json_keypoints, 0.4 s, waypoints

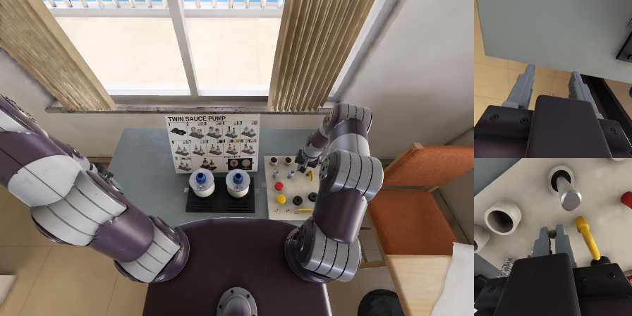R 461 -317 38, 1 0 -100, -34 -94 0, 12. L 275 466 215, -1 -1 -100, 2 -100 1, 54. Base. Head 0 58. Camera 12 0 863, 53 0 -85, 0 -100 0
{"right": {"points": [460.4, -316.9, 158.4, 466.7, -302.1, 38.4, 455.8, -332.1, 38.3]}, "left": {"points": [275.5, 467.0, 334.6, 275.6, 428.9, 214.9, 273.8, 502.6, 214.2]}, "base": [0.0, 0.0, 0.000], "head": [0.001, 1.014]}

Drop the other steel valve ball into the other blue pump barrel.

{"right": {"points": [451.3, -277.1, 228.4, 454.8, -267.3, 108.4, 447.5, -286.8, 108.4]}, "left": {"points": [274.7, 467.5, 334.5, 275.2, 429.1, 215.0, 273.4, 502.9, 214.1]}, "base": [-0.1, 0.0, 0.000], "head": [-0.002, 1.012]}
